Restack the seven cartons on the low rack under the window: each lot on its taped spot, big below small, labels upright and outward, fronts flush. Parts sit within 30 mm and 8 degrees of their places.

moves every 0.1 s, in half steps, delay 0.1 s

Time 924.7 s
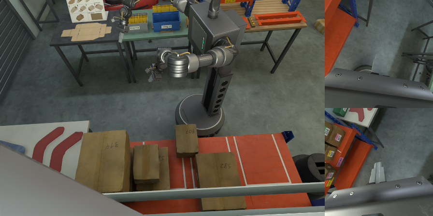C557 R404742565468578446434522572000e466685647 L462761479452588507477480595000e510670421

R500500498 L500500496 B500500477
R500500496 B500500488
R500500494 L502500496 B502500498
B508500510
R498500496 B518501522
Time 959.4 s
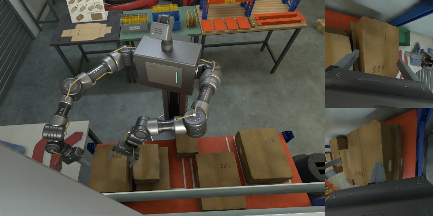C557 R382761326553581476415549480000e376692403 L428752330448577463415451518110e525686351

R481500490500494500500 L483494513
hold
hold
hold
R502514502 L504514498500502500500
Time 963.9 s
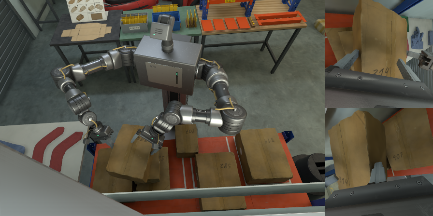C557 R425741347541583463411546505000e359685422 L464732341443579477420454539110e562673348

R541492513 L505490514
R528492504497498494500
R520490502 L483488509499504508500
hold
L483488511
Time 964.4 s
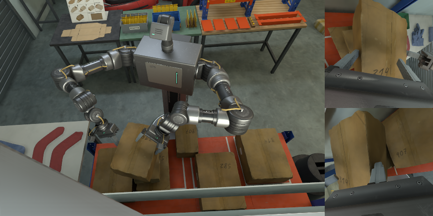C557 R429741349540583462412546508000e360685421 L468732342442579480422453541110e569674348

hold
B500500503
B500500505
B500500509
B500500511
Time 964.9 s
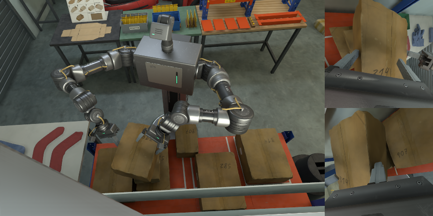C557 R430741348541583462412546507000e360685420 L470732342443579479421453540110e570674349

B500500513
B500500515
B500500516
B500500517
B500500517
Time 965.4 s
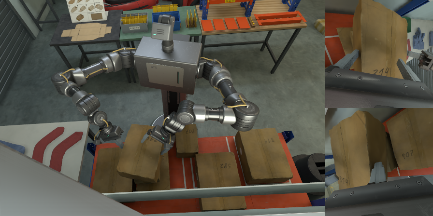C557 R437741345542583464411546502000e363685414 L476732341444579476419453536110e575674352

R518492501499496494500 B501500518
B501500518
B500500517
B500500515
B500500512
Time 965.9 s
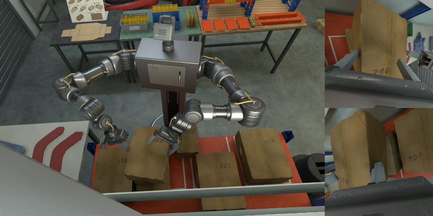C557 R445741341545583467412547497000e367685405 L485732339445579473417453531110e583674357

B500500510
B500500509
B500500506
hold
B500500502
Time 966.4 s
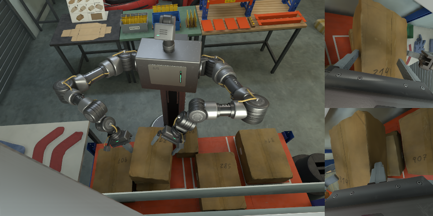C557 R449741339546583469412546494000e370685400 L489732339446579471416453528110e587674360

B501500502
B500500505
B500500509
B500500512
B500500513
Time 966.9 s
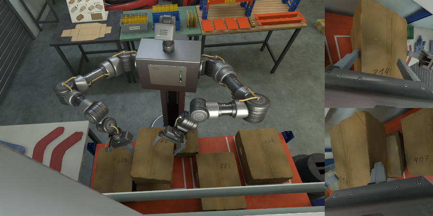C557 R451741338546583470412547493000e371685398 L491732339447579470416453527110e589674361

B500500515
B500500516
B500500517
B500500518
B500500518
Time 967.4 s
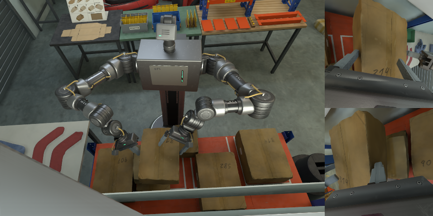C557 R459741336548583472412547488000e375685391 L499732338448579467414453522110e595674366

B500500517
B500500516
B501500514
R518490505 B501500513
B500500510
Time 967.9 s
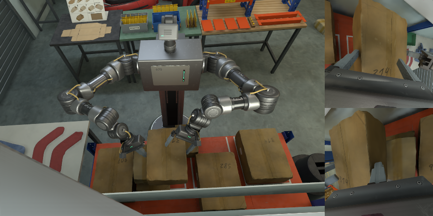C557 R468741333550583475413546482000e381685383 L507732338450579464413453517110e602674373

B500500508
B500500505
hold
B500500502
B500500503
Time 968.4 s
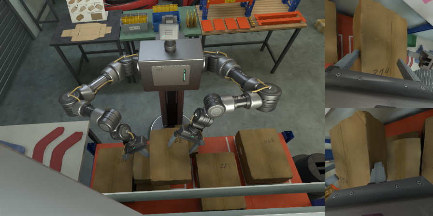C557 R471741333550583476414546481000e383685381 L510732338451579463413453515110e604674374

B500500506
B500500509
B500500512
B500500514
B500500516
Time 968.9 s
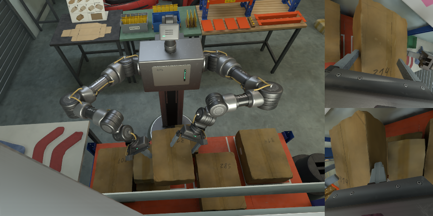C557 R475741332551583478414546478000e385685378 L514732339452579462412453513110e606674377

B500500517
B500500518
B500500517
B500500517
B500500516
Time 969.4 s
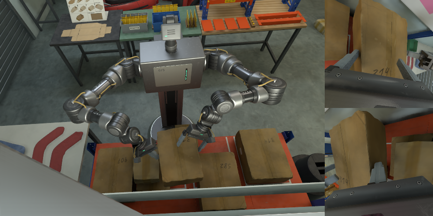C557 R484741331552583481416546473000e392685370 L523732340455579459412453507110e613674385

B500500516
B500500514
B500500511
B500500508
B500500506
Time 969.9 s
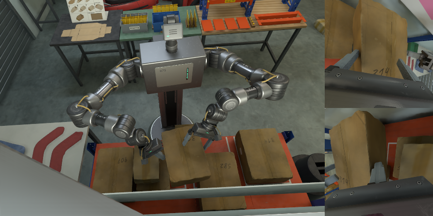C557 R491741330553583483417546469000e397685366 L529732341457579457412453503110e617674389

hold
B500500502
B500500503
B500500506
B500500508
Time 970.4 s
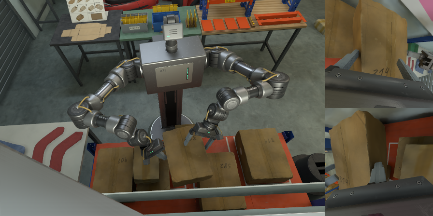C557 R493741330553583484418547468000e399685364 L531732341458579456412453501110e618674392

B500500511
B500500513
B500500515
B500500516
B500500518
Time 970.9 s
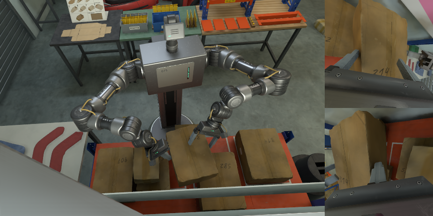C557 R499741330554583486419546464000e403685360 L536732343459579454412453498110e621674396

B500500518
B500500517
B501500516
B501500516
B500500514
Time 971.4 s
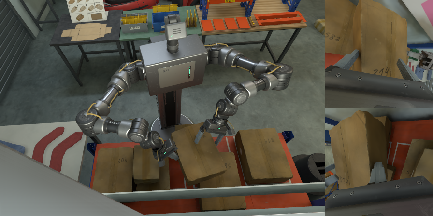C557 R508741330554583490421546459000e410685354 L544732345462579452412453492110e626674403

B500500512
B500500509
B500500507
B500500505
hold
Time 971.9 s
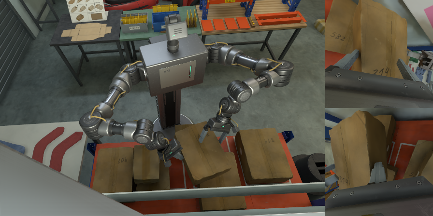C557 R513741330555583492423546456000e415685350 L549732347464579450412453489110e629674409

B500500502
B500500504
B500500507
B500500510
B500500513
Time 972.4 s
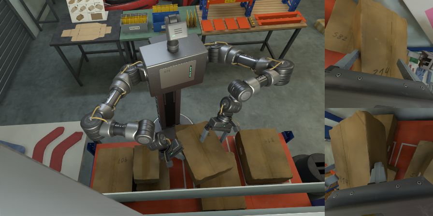C557 R516741330555583493424547455000e418685349 L552732348465579450412453487110e630674411

B500500515
B500500516
B500500516
B500500517
B500500518
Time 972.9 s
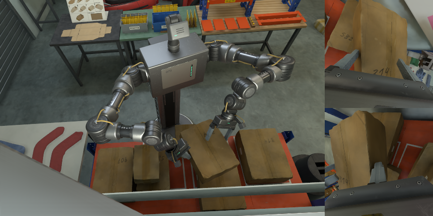C557 R523741331555583496426546451000e423685345 L558732350468579448413453483110e633674417

B500500518
B500500516
B500500515
B500500513
B500500512
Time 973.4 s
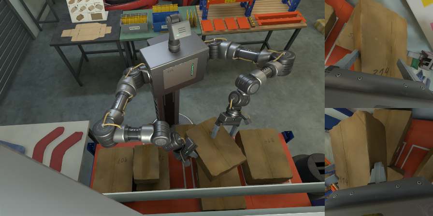C557 R532741333555583499429546447000e431685341 L565732354471579446414453478110e636674425

B500500509
B500500506
B500500503
B500500502
B500500503
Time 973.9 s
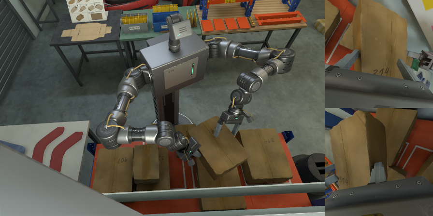C557 R535741333555583500430546445000e435685339 L568732356472579446415453476110e637674429

B500500506
B500500509
B500500512
B500500514
B500500516
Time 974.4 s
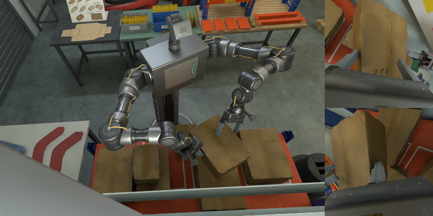C557 R540741335555583502432546443000e440685336 L572732358474579445416453473110e639674433

B500500517
B500500517
B500500517
B500500516
B500500514
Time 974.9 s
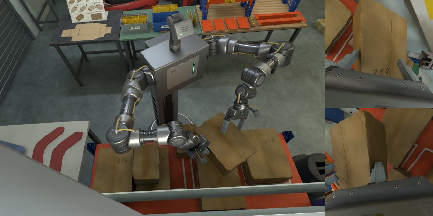C557 R548741337555583505436546439000e447685334 L579732362477579443417453468110e641674440

B500500511
B500500508
B500500505
hold
hold
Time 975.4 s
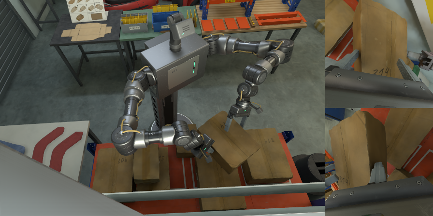C557 R552741338555583507438546437000e452685332 L582732364479579443418453466110e642674446

hold
R525496518502500494500 L499494494494508505500
R540502523502504494500 L516500495494512505500
R564512531502508494500 L544510498493516507500
R583520537502512494500 L566518497491520507500
R599526542502516494500 L582524499491522507500
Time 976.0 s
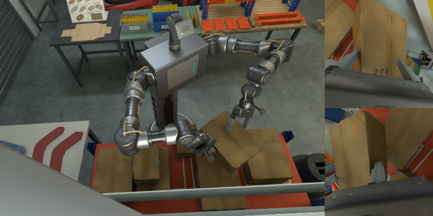C557 R558744340556583504434547441000e461687331 L590735365475579444417453471110e648680452

R605526545500518494500 L588524499494524505500
R605528547500518494500 L588524499494526505500
R605526547502518494500 L588526499494528505500
R605528547502518494500 L587526497494526505500
R608528547502518494500 L589526497494526505500
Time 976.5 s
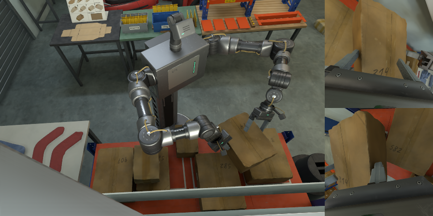C557 R580753348555583493424546453000e486691336 L616744366465579450413453486110e654688462

R608528547501518492500e609518545 L588526499494526505500e500506498
R610528547501520492500 L588528499494528505500
R609526545501518492500 L584526499496526506500
R605524545502518494500 L580526499496526506500
R597522540502516494500 L572524498496524506500
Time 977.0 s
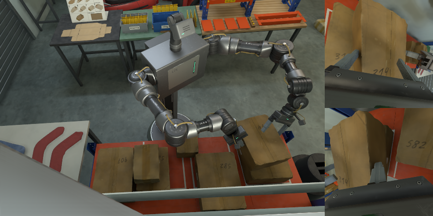C557 R604762355553583483417546468000e512696348 L642753367456579457412452502110e652689457

R589518537500514494500 L562520497496522506500
R578518532499512492500 L550518498496520506500
R566520530501510492500 L538518497496516504500
R547526520500506494500 L520526498498512504500
R529530514500502494500 L508534499498510506500
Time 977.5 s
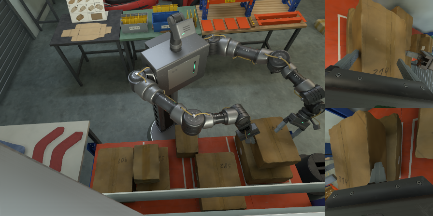C557 R620769361551583476414546478000e526701361 L659760367450578462413452514110e644692443

R511530509 L496532500
R504520504 L492522499
R500508502 L488506499
hold
hold
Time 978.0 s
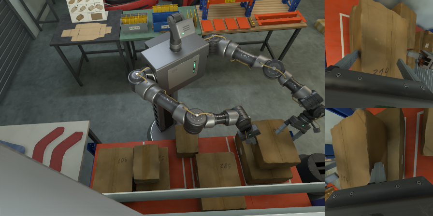C557 R623776363552582476415548480000e528706363 L663767367449577463414451517110e641700438

hold
hold
R500502498 L496496498
R494500496 L504494500
R488492495 L510488501
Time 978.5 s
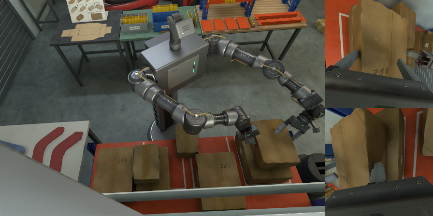C557 R622776363553582476415549479000e527706362 L662767367448577463415451518110e640701437

R484478497 L512478501
R484456499 L502458500500500500500
R480442494 L488444499500498500492
R471448492500498500500e480460474 L472450496500496498500
R461466489 L462470493500496498487e512458521
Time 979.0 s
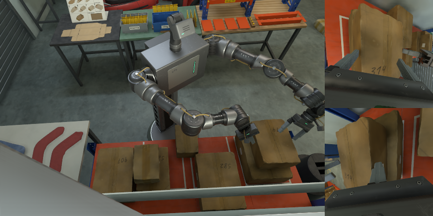C557 R619769362553582476415549479000e525702359 L663760367447577463415450518110e641696438

R457484486500496500500 L457486490500496498500e512474521
R455494484 L453496490500496498488e518488528
R438496479500494500500 L437502487502494498500e525492542
R418492475500492500500 L417502485502492498486
R398488470500492500500 L397498479500490496500
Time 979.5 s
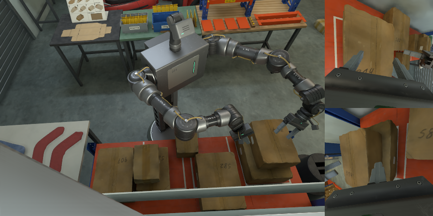C557 R606764357554581478416549476000e510697347 L650757364451578461413452513078e647690447

R388490467502492500500 L388494477499490494486
R385492462502492502500 L386496477499490494500
R385494462500490502500 L386500477500490496486
R389494465500490502500 L386502477500488496500
R389496465500490500500e376496466 L388500477500488496490
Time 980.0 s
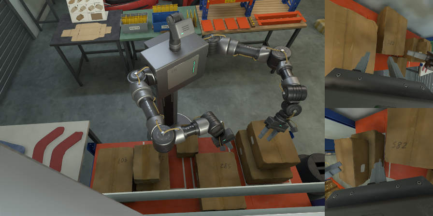C557 R578762349555581482418549470000e483697334 L623756359458580457410456505044e650694451

R398496468502492500500 L397498479500490496500
R410498473502492500500 L409498482500492498496
R433498480 L433500486500494498500
R453500484500496500500 L453502490500496498493
R457500486500496500500 L457502490498496498500
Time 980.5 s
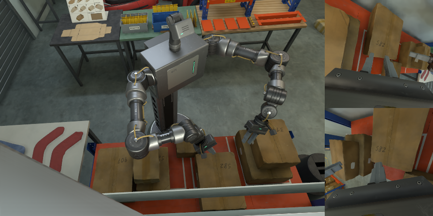C557 R556761343556581486420549465000e460697330 L600756355464581454409459498023e646695444

R445500483500496502500 L445502489500494498492
R420500475500494502500 L421504485500492498500
R400500468500492500500 L399506480500492496494
R387500465500492500500e374502520 L388512477500490494500
R385500464500490500500e371500530 L386512475500490494500e434494426
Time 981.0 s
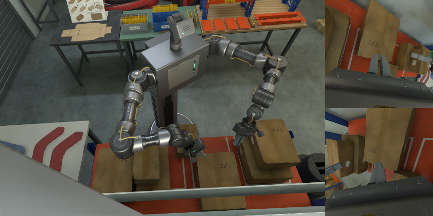C557 R539761337556582488422549461000e437699332 L583757351469582452408461493007e637696433

R387498465500490500500 L388516477500488496500e426496426
R388498467500490500500 L389518479498488496493e420500427
R390500467500492500500 L389524481500488496500e413506431
R391500465500492500500 L391522479500490494500
R394502467502492500500 L395524479500490494500
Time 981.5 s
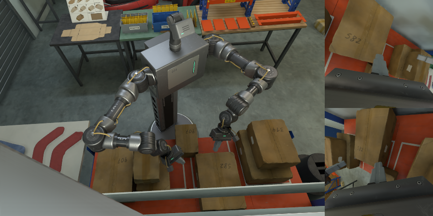C557 R513761329557582492425548455000e412699341 L557761346476583450408464484000e621696419

R404500470502492500500 L403522480498490496500
R428498478500494500500 L427518486498492498500
R453498484 L452512492500496498500
R479498492500498502500 L478506496
R494500498
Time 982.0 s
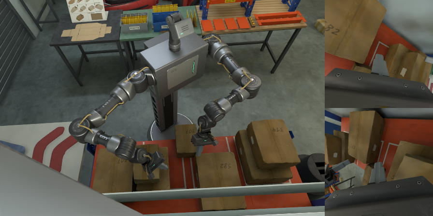C557 R492761323558581496428549451000e396700352 L536766342483584448408468478000e601698408

hold
hold
hold
B500500496
B500500484
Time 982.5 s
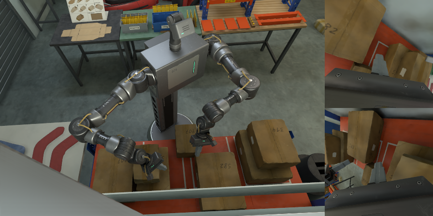C557 R491761322557582496427549451000e396700352 L535767341483584449408468478000e600698407

B500500466
R496500502 L496500500 B500500449
R492500501 B500500437
L492500501 B500500431
B500500430
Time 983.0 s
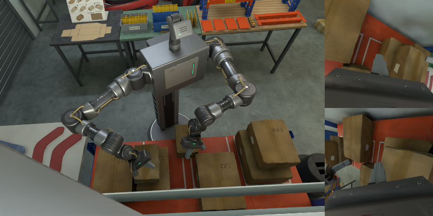C557 R467761326556582487421549463000e375700374 L514767338475584452406468492000e586698390

B500500435
B500500445
B500500460
B500500477
R504500498 L504498498
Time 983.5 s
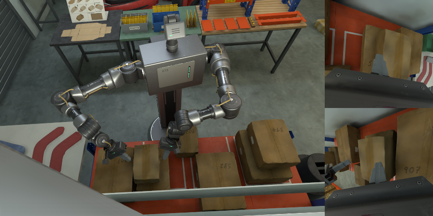C557 R440761335553582477415549479000e360700395 L488767338467584457406468510000e571698378

L508498499
R506498499
L502500500
hold
hold
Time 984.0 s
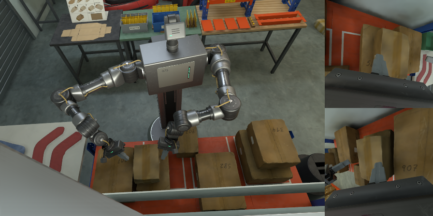C557 R439761336552582476415548480000e359700397 L487767338466584458406468511000e570698377

hold
hold
hold
R502516500 L502502500
R504534500 L502506500
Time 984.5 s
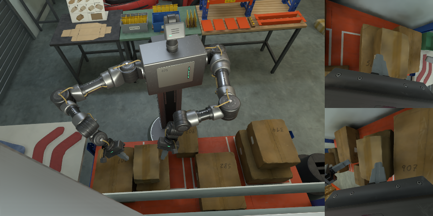C557 R438761336552582476415549480000e359700397 L487767338466584458406468511000e570698377

R504558500 L502524500
R506570500 L502542498
R504574500 L500558498
R504568500 L498562500
R508554501 L490554501
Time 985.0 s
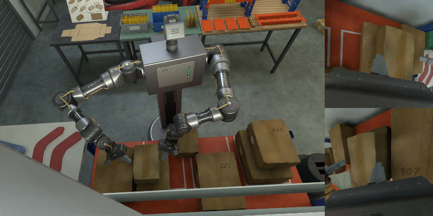C557 R440774336552582477415549480000e361704395 L487774338466584458406468511000e570703377

R516538501 L484540501
R520520502 L480520500
R520508502 L482506501
R520498502 L484496503
R520488500500500498500 L482488503
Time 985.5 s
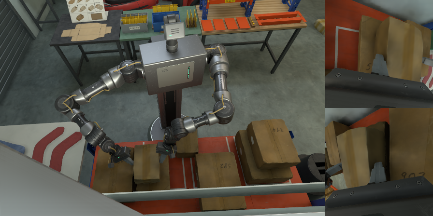C557 R442783336552582476415548480000e362708393 L484783338467584458406468511000e566709377

R520468500 L482468503
R518448499 L482448503
R518440501 L484438505
R518446503 L483446509
R516464503 L483464507
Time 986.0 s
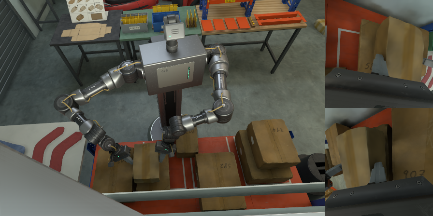C557 R443776335551583476414547481000e362705392 L483776337469585458405470510000e564704377

R516482501
hold
L484494503
L486492505498502506500
hold
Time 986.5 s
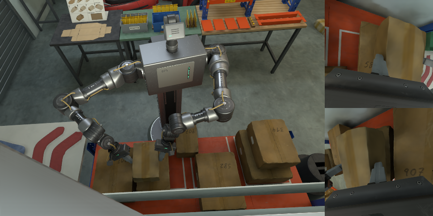C557 R443773335551583476414547481000e362704393 L483772337469585458405470510000e564702377

hold
hold
L484494503
R520494502 L488494503
R534492505 L501494506
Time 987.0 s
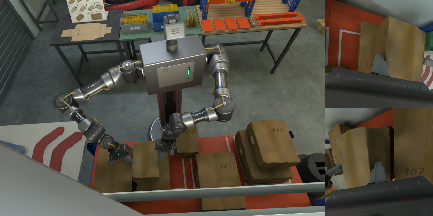C557 R443772335551583476414547481000e362704393 L483772338469585457405470510000e565702377

R556492507e518494471 L523492508
R586492509e534496453 L553492510
R609492511 L577492510
R625492514 L593494512e606496509
R631494517 L599494512
